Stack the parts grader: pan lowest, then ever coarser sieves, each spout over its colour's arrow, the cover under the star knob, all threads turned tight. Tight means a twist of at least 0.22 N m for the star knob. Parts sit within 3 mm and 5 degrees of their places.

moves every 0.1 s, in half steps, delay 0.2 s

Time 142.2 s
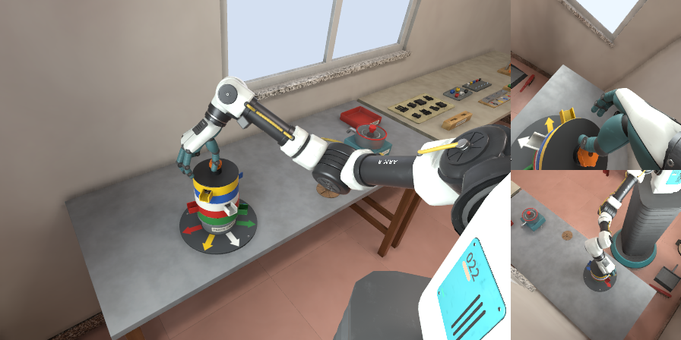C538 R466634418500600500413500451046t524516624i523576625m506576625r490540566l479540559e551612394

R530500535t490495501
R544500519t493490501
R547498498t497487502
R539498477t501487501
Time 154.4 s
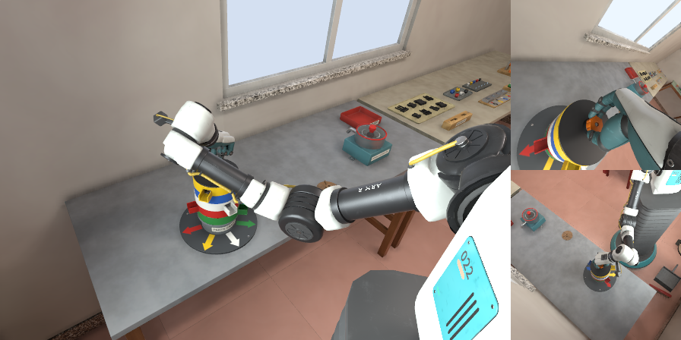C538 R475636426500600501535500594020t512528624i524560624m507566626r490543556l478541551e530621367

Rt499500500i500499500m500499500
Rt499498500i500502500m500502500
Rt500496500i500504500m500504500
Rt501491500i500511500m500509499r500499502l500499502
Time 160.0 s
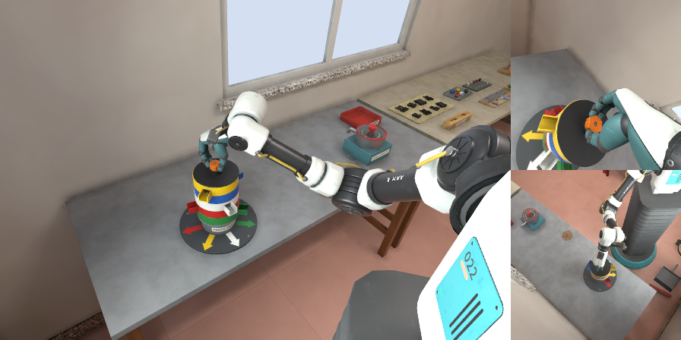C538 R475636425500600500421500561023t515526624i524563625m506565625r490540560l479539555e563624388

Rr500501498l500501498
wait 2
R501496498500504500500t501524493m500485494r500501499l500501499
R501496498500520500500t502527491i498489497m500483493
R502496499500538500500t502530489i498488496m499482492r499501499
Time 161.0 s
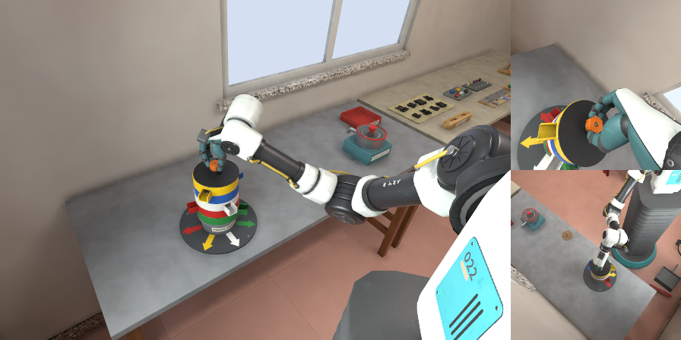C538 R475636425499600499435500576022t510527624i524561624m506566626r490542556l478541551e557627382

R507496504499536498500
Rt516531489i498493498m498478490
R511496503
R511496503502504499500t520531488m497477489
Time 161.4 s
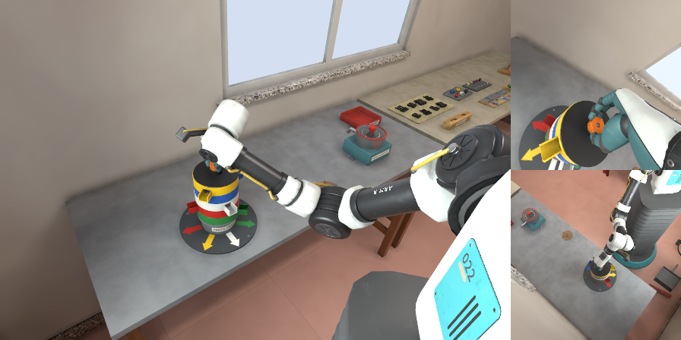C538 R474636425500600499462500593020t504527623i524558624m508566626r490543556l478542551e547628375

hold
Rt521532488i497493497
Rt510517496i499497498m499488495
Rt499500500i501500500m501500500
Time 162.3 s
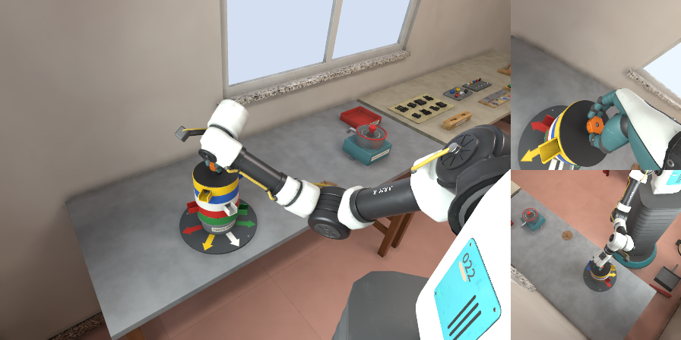C538 R474636425499600500463500593027t506524623i526562625m509570626r490543556l478542551e548628375

Rt506499501i499507500m498501500r500499504l501498506
Ri499500501
Rm500498500r500500502l500500503
Rm500499500r500500502l500500502
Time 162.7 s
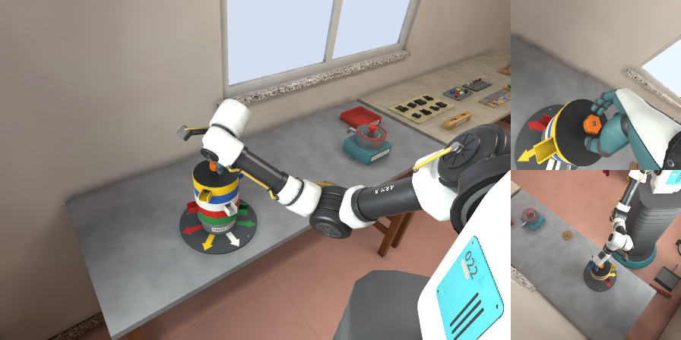C538 R476636426500600500464500593047t513516624i524579625m507578625r490540562l478540556e547628374

Rt501500500r500500502
Rr500500502
Rr500500502
Rr500500502l501500501
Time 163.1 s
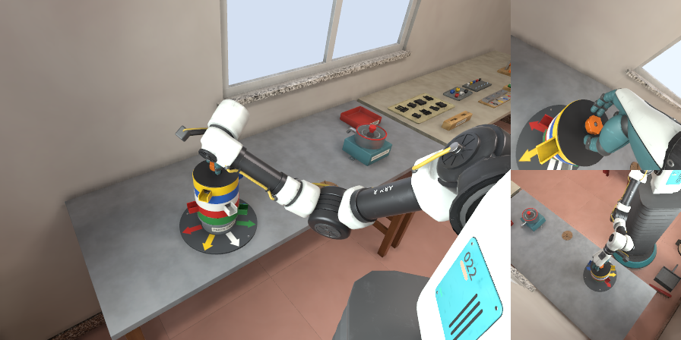C538 R475636425500600500464500593045t514517624i524576626m507577625r490540564l478540559e547628374

R501496496
hold
R501494496
hold
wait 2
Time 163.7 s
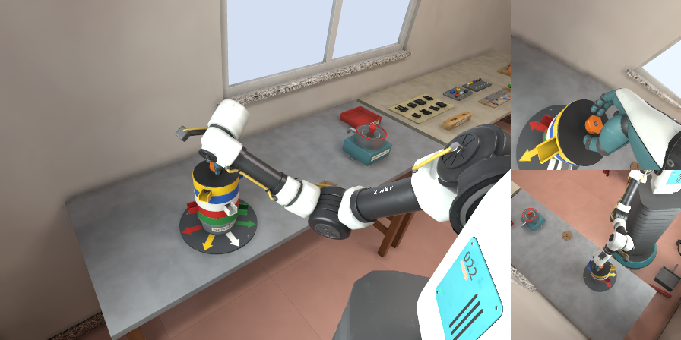C538 R475636425500600500464500593044t515517624i524576626m506577625r490540566l479539560e547628374

R501468498
R500440494
R493424473500494500500
R482430447500488500500
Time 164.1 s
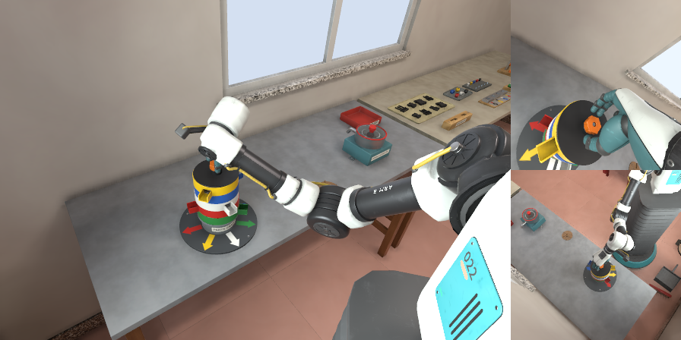C538 R475630425500600500464500593044t515517624i524576626m506577625r490540566l479539560e545627375

R473444422500486500500
R469458409500484500500
R472470402500484500500
R474474401500484500500
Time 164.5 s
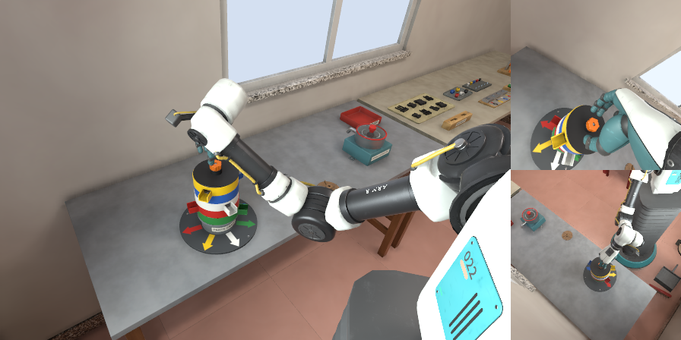C538 R470619412500600500456500590044t515517624i524576626m506577625r490540566l479539560e534625366

R476478403500484500500
R480478408500484500500
R485480419500488500500
R487482435499490498500
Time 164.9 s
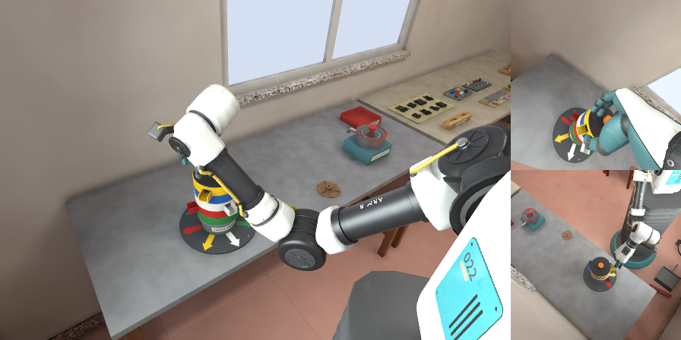C538 R465615393500600500446499584044t515517624i524576626m506577625r490540566l479539560e526625348

R492488461
R498492484
hold
hold
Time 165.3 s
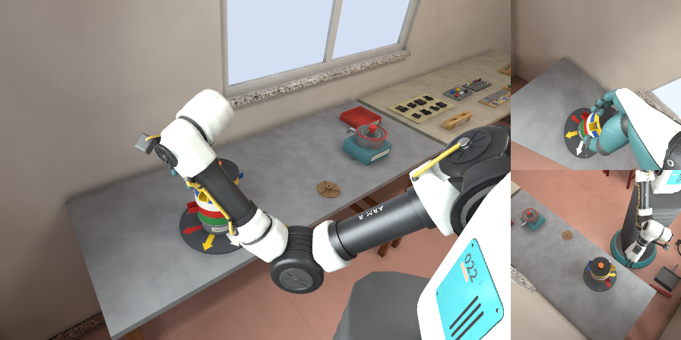C538 R463613384500600500442500582044t515517624i524576626m506577625r490540566l479539560e523624340

hold
hold
hold
hold
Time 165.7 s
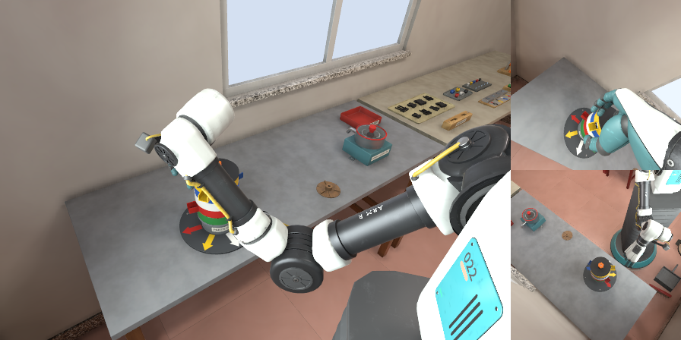C538 R463613385500600500442500582044t515517624i524576626m506577625r490540566l479539560e523624340

hold
hold
hold
hold
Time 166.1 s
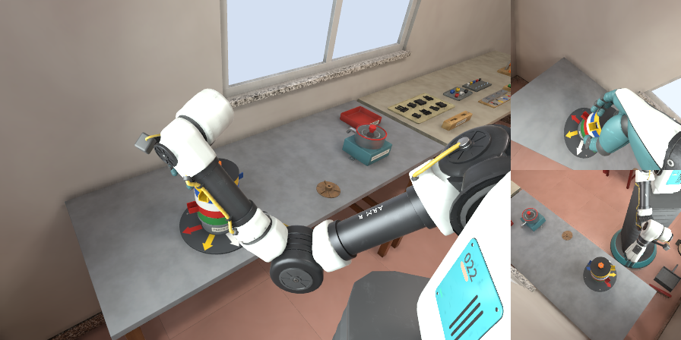C538 R463613384500600500442500582044t515517624i524576626m506577625r490540566l479539560e523624340

hold
hold
hold
hold
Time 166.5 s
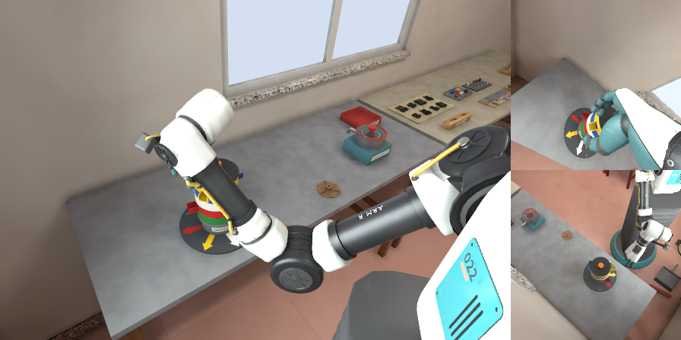C538 R463613385500600500442500582044t515517624i524576626m506577625r490540566l479539560e523624340

done
